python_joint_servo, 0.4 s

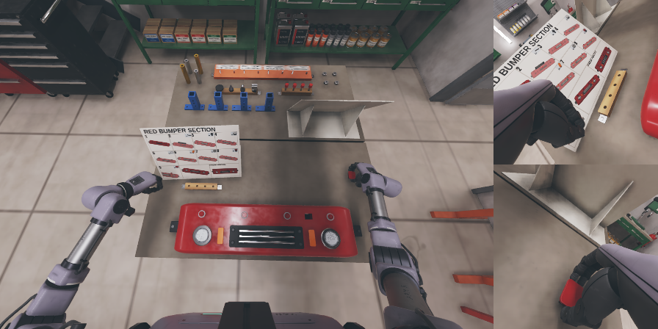R joints 10 32 60 42 -37 -15, 489 -561 21, 3 -1 -100, 99 -12 3, 42, tips 14 17 125, 23 74 126, 5 74 126, -11 40 66, -27 38 59. L joints -20 49 114 59 -50 -22, 390 390 142, 2 -1 -100, -82 58 -3, 0, tips 15 -42 124, 21 -52 125, 5 -52 125, -12 -41 60, -27 -39 55. Torso joints 668. Base. Head 0 69. Camera 216 0 875, 36 0 -93, 0 -100 0
right.servo_j([0.180, 0.561, 1.042, 0.741, -0.638, -0.265])
right.gripper.move(0.042)
right.move_thumb(0.014, 0.017, 0.125)
right.move_index(0.023, 0.074, 0.126)
right.move_middle(0.005, 0.074, 0.126)
right.move_ring(-0.011, 0.040, 0.066)
right.move_little(-0.027, 0.038, 0.059)
left.servo_j([-0.345, 0.853, 1.996, 1.025, -0.881, -0.390])
left.gripper.move(0.000)
left.move_thumb(0.015, -0.042, 0.124)
left.move_index(0.021, -0.052, 0.125)
left.move_middle(0.005, -0.052, 0.125)
left.move_ring(-0.012, -0.041, 0.060)
left.move_little(-0.027, -0.039, 0.055)
torso.move(0.668)
base.move(0.000, 0.000, 0.000)
head.move(-0.001, 1.201)

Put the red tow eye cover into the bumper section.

right.servo_j([0.165, 0.571, 1.077, 0.731, -0.653, -0.237])
right.gripper.move(0.025)
right.move_thumb(0.016, 0.025, 0.124)
right.move_index(0.023, 0.071, 0.125)
right.move_middle(0.005, 0.070, 0.125)
right.move_ring(-0.011, 0.040, 0.061)
right.move_little(-0.027, 0.038, 0.056)
left.servo_j([-0.345, 0.852, 1.996, 1.025, -0.881, -0.390])
left.move_thumb(0.015, -0.045, 0.123)
left.move_index(0.021, -0.049, 0.124)
left.move_ring(-0.011, -0.041, 0.060)
